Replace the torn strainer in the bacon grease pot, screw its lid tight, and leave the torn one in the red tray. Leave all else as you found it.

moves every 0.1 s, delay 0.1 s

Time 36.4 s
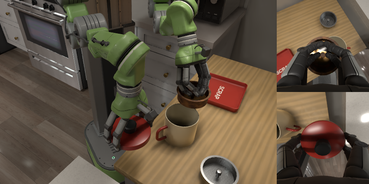C540 R498629362499600500428500431107t518439647i518561647m482562647r482438647e466583429 L552621398523584452411499455000t518508646i518495646m482486647r482515646e532605495

Ri506441492m506444494r506558493 L526509531501480500500
Ri506441492m506444494r506558493 L526512530501481500500
Ri506441492m506444494r506558493 L526514530501481500500
Ri506441492m506444494r506558493 L526515530500480500500
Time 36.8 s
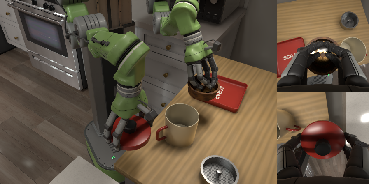C540 R498629361499600500428500431107t518439647i518561647m482562647r482438647e466583429 L564625411536585461427499431000t518508646i518496646m482486647r482515646e533609502

Ri506441492m506444494r506558493 L525516530500480499500
Ri506441492m506444494r506558493 L525517529501481499500
Ri506441492m506444494r506558493 L525517529501481500500
Ri506441492m506444494r506558493 L525517529500481500500
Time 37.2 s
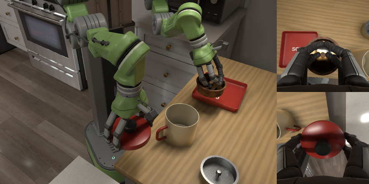C540 R498629362499600500428500431107t518439647i518561647m482562647r482438647e466583429 L576632424546585473450499413000t518508646i518496646m482486647r482515646e533613509

Ri506441492m506444494r506558493 L524517528500481499500
Ri506441492m506444494r506558493 L523517527501481499500
Ri506441492m506444494r506558493 L520515525501482500500
Ri506441492m506444494r506558493 L517512521500484500500
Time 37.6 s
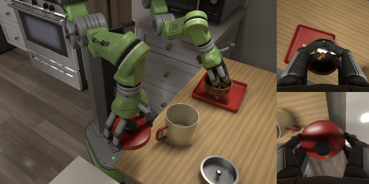C540 R498629362499600500428500431107t518439647i518561647m482562647r482438647e466583429 L587640436552585487477500403000t518508646i518496646m482486647r482515646e533616512

Ri506441492m506444494r506559493 L514509516500487500500
Ri506441492m506444494r506559493 L509507511500492500500
Ri506441492m506444494r506559493 L505504507500496500500
Ri506441492m506444494r506558493
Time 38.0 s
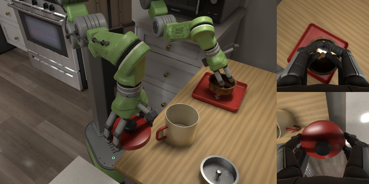C540 R498629361499600500428500431107t518439647i518561647m482562647r482438647e466583429 L593644443553585497496499400000t518508646i518496646m482486647r482515646e534617513

Ri506441492m506444494r506558493
Ri506441492m506444494r506559493
Ri506441492m506444494r506559493
Ri506441492m506444494r506559493 L499502501
Ri506441492m506444494r506559493 L499508501
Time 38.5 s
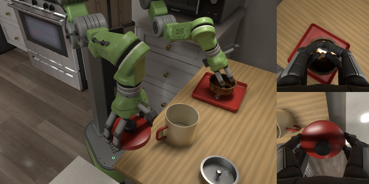C540 R498629362499600500428500431107t518439647i518561647m482562647r482438647e466583429 L594645444553585498497500400000t518508646i518496646m482486647r482515646e534617513

Ri506441492m506444494r506559493 L500513501
Ri506441492m506444494r506559493 L500516501
Ri506441492m506444494r506559493 L500516501
Ri506441492m506444494r506559493 L499512500
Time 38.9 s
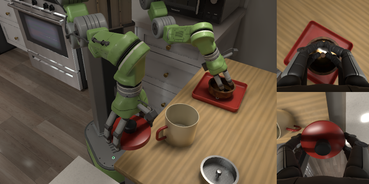C540 R498629362499600500428500431107t518439647i518561647m482562647r482438647e466583429 L594650444553585498497500400000t518508646i518496646m482486647r482515646e534620514

Ri506441492m506444494r506559493 L499507501t500498499
Ri506441492m506444494r506559493 Le502508497
Ri506441492m506444494r506559493 L500500501
Ri506441492m506444494r506559493
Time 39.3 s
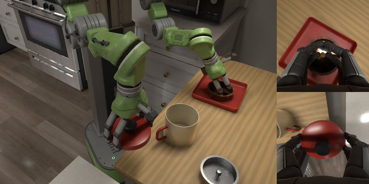C540 R498629362499600500428500431107t518439647i518561647m482562647r482438647e466583429 L594654444553585498497500400000t518509646i518496646m482486647r482515646e533622514

Ri506441492m506444494r506559493
Ri506441492m506444494r506559493 Lt500499500i500501499m500504499r500496499
Ri506441492m506444494r506559493 L500499501t500505500i500494500m500499499r500500499
Ri506441492m506444494r506559493 L500498501t500511501i500485501m500494500r500505500
Ri506441492m506444494r506559493 Lt500512500i500484501m500493500r500506500
Ri506441492m506444494r506559493 L499495501m500494500r500506500
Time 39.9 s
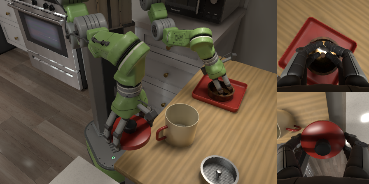C540 R498629361499600500428500431107t518439647i518561647m482562647r482438647e466583429 L594654444553585498497500400006t518513646i518491646m482485646r482516646e534622514

Ri506441492m506444494r506559493 L499490501i500494500r500503500
Ri506441492m506444494r506559493 L499481499i500498500
Ri506441492m506444494r506559493 L498472495e505491486
Ri506441492m506444494r506559493 L495471484e507493478
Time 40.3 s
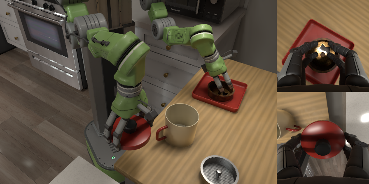C540 R498629362499600500428500431107t518439647i518561647m482562647r482438647e466583429 L594649443553585498497499400026t518521646i518479647m482479646r482521646e534620513

Ri506441492m506444494r506559493 L491479470e508492469
Ri506441492m506444494r506559493 L488489461501502500500e506492465
Ri506441492m506444494r506559493 L488496458500505500500
Ri506441492m506444494r506559493 L488499458499510500500
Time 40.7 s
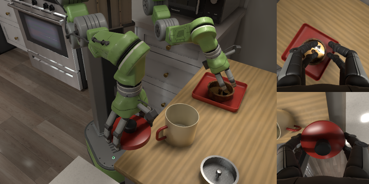C540 R498628362499600500428499431107t518439647i518561647m482562647r482438647e466583429 L590640432553585498496500400026t518521646i518479647m482479646r482521646e537617501

Ri506441492m506444494r506559493 L487499458499514500500
Ri506441492m506444494r506559493 L487499459499517500500
Ri506441492m506444494r506559493 L488500459499519500500
Ri506441492m506444494r506559493 L488500458499519500500
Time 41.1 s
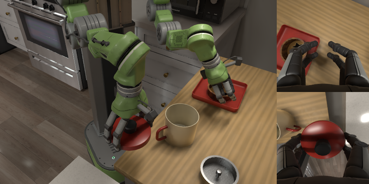C540 R498629361499600500428500431107t518439647i518561647m482562647r482438647e466583430 L585640412552585489477501403026t518521646i518479647m482479646r482521646e537615490

Ri506441492m506444494r506559493 L488500457499519500500
Ri506441492m506444494r506559493 L488500457499519500500
Ri506441492m506444494r506559493 L488500458499520500500
Ri506441492m506444494r506559493 L488500458498520500500
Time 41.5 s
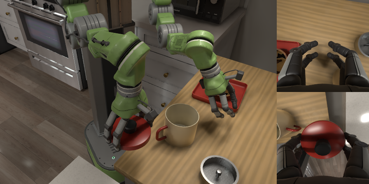C540 R498629361499600500428500431107t518439647i518561647m482562647r482438647e466584430 L579640393547585475452501412026t518521646i518479647m482479646r482521646e537613480

Ri506441492m506444494r506559493 L488500458498519500500
Ri506441492m506444494r506559493 L488500458499519501500
Ri506441492m506444494r506559493 L488500458499519501500
Ri506441492m506444494r506559493 L489500458498519500500
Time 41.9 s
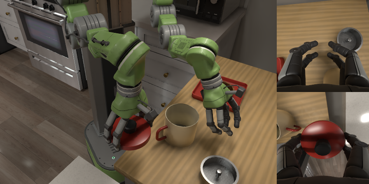C540 R498629361499600500428500431107t518439647i518561647m482562647r482438647e466583430 L573641374538585463429501430026t518521646i518479647m482479646r482521646e538609470

Ri506441492m506444494r506559493 L489500458498520500500
Ri506441492m506444494r506559493 L489500460498519501500
Ri506441492m506444494r506559493 L490499463498516501500
Ri506441492m506444494r506559493 L492499470499512500500
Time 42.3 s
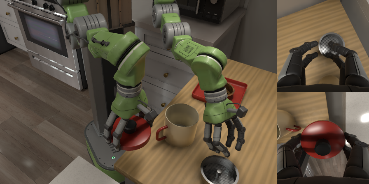C540 R498629361499600500428500431107t518439647i518561647m482562647r482438647e466584430 L568641354526585454412501452026t518521646i518479647m482479646r482521646e540602459

Ri506440492m506444494r506559493 L495499479499509500500
Ri506440492m506444494r506559493 L497500489
Ri506440492m506444494r506559493 L499500497
Ri506441492m506444494r506559493 L500500501499501500500
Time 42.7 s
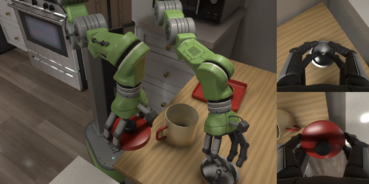C540 R498629361499600500428500431107t518439647i518561647m482562647r482438647e466583430 L565641344519585451407501464026t518521646i518479647m482479646r482521646e541594451

Ri506441492m506444494r506559493
Ri506441492m506444494r506559493
Ri506440492m506444494r506559493 L500503502
Ri506440492m506444494r506559493 L500511502
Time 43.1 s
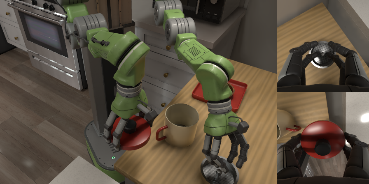C540 R498629361499600500428500431107t518439647i518561647m482562647r482438647e466583430 L565641344519585450406500465026t518521646i518479647m482479646r482521646e541595451

Ri506440492m506444494r506559493 L500518502
Ri506440492m506444494r506559493 L500523502
Ri506440492m506444494r506559493 L500523503
Ri506440492m506444494r506559493 L500518503
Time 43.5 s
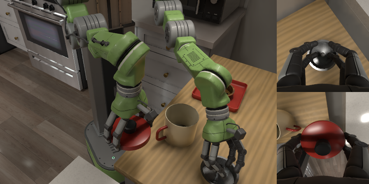C540 R498629361499600500428500431107t518439647i518561647m482562647r482438647e466583430 L565649344519585450406500465026t518521646i518479647m482479646r482521646e541598452

Ri506440492m506444494r506559493 L500510502
Ri506440492m506444494r506559493 L500503502
Ri506440492m507444494r506559493
Ri506440492m507444494r506559493
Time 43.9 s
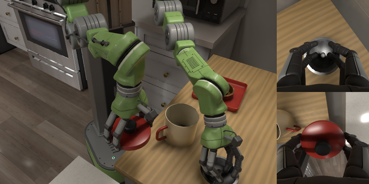C540 R498629361499600500428500431107t518439647i518561647m482562647r482438647e466583430 L565654344519585450406500465026t518521646i518479647m482479646r482521646e541600452

Ri506440492m507444494r506559493
Ri506440492m507444494r506559493
Ri506440492m507444494r506559493
Ri506440492m507444494r506559493
Ri506440492m507444494r506559493
Ri506440492m507444494r506559493
Ri506440492m507444494r506559493
Ri506440492m507444494r506559493
Ri506440492m507444494r506559493 Lt500498500i500504499m500502500r500498500
Ri506440492m507444494r506559493 Lt500496500i500506499m500504500r500496500
Ri506440492m507444494r506559493 L499500502m500504500
Ri506440492m507444494r506559493 Lt500496500i500504500m500504500r500496500
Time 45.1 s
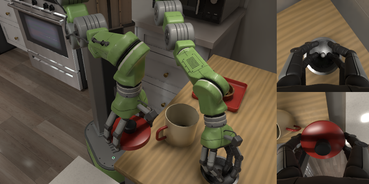C540 R498629361499600500428500431107t518439647i518561647m482562647r482438647e466583430 L565654344519585450406500465020t518519646i518483646m482481646r482519646e541600452

Ri506440492m507444494r506559493 Lt500496500i500504500m500505500r500496500
Ri506440492m507444494r506559493 Lr500496500
Ri506440492m507444494r507559493 Lt500496500i500504500m500505500r500496500
Ri506440492m507444494r507559493 Lt500496500i500504500m500500501r500501500
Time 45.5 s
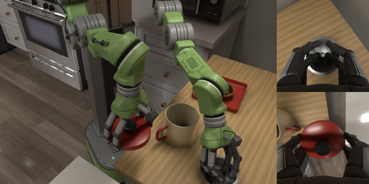C540 R498629361499600500428500431107t518439647i518561647m482562647r482438647e466583430 L565655344519585450406500465011t518514646i518487646m482485647r482515647e541600452

Ri506440492m507444494r507559493 Li500504501m500499500r500501500
Ri507440492m507444494r507559493 L500499502t500496501i500504501
Ri507440492m507444494r507559493 Lt500496500i500505500m500500499
Ri507440492m507444494r507559493 Lt500496501i500506500
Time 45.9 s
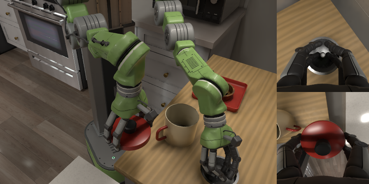C540 R498629361499600500428500431107t518439647i518561647m482562647r482438647e466583430 L565655344519585450406500465002t518510647i518491647m482485647r482516647e541600452

Ri507440492m507444494r507559493 Lt500497500i500502500m500501500r500499500
Ri507440492m507444494r507559493 Lt500496498i500506497m500507498r500493498
Ri507440492m507444494r507559493 Lt500497499i500502499m500502500r500497500
Ri507440492m507444494r507559493 Li500503499r500499500
Ri507440492m507444494r507559493 Lt500496498i500507497m500505498r500495498
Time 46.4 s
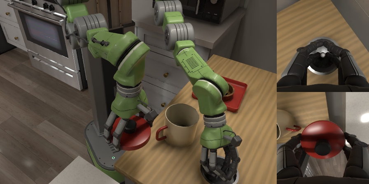C540 R498629361499600500428500431107t518439647i518561647m482562647r482438647e466583430 L565655344519585450406500465000t518507646i518494647m482486646r482515647e541600452

Ri507440492m507444494r507559493 L500498502t500496498i500507497m500505498
Ri507440492m507444494r507559493 L500492502t500496498i500507497
Ri507440492m507444494r507559493 L500483502
Ri507440492m507444494r507559493 L500471503
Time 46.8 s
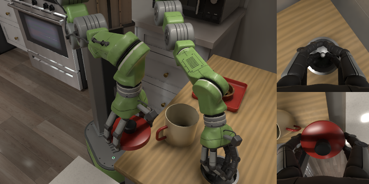C540 R498629361499600500428500431107t518439647i518561647m482562647r482438647e466583430 L565653344519585450406500465000t518507646i518494647m482486646r482514646e541600452

Ri507440492m507444494r507559493 L499461504
Rt497535499i507440492m507444494r507559493 L495456509500501500500
Ri507440492m507444494r507559493 L491456516500502500500
Ri507440492m507444494r507559493 L486461525500503500500
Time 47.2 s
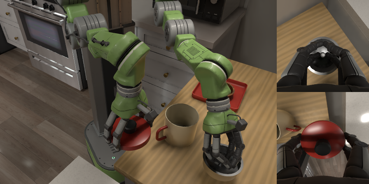C540 R498629361499600500428500431107t518439647i518561647m482562647r482438647e466583430 L563636346519584450406500466000t518507646i518494647m482486646r482514646e540596455

Ri507440492m507444494r507559493 L482469533501503500500
Ri507440492m507444494r507559493 L478479538501503501500t500497498i500506497
Ri507440492m507444494r507559493 L477487541501503501500
Ri507440492m507444494r507559493 L476496543501503500500
